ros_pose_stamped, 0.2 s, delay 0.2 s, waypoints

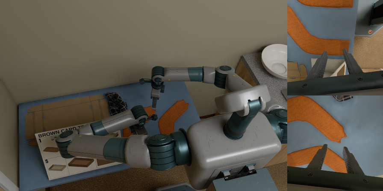R 587 93 129, -1 0 -100, 92 -40 -1, 50. L 366 252 141, 0 0 -100, -98 -19 0, 50. Base. Camera -306 437 1550, 55 -17 -82, -24 -97 4
right_pose: {position: {x: 0.5872, y: 0.0925, z: 0.1291}, orientation: {x: -0.837, y: -0.547, z: 0.003, w: 0.002}}
right_gripper: {position: 0.0503}
left_pose: {position: {x: 0.3659, y: 0.2521, z: 0.1411}, orientation: {x: -0.770, y: 0.637, z: 0.000, w: 0.002}}
left_gripper: {position: 0.0498}
base: {forward: 0.0000, left: 0.0000, turn_left: 0.000}

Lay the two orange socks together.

right_pose: {position: {x: 0.5911, y: 0.1081, z: 0.1028}, orientation: {x: -0.888, y: -0.460, z: 0.000, w: 0.000}}
left_pose: {position: {x: 0.3513, y: 0.2593, z: 0.1033}, orientation: {x: -0.736, y: 0.677, z: 0.000, w: 0.001}}
base: {forward: 0.0001, left: 0.0001, turn_left: 0.000}
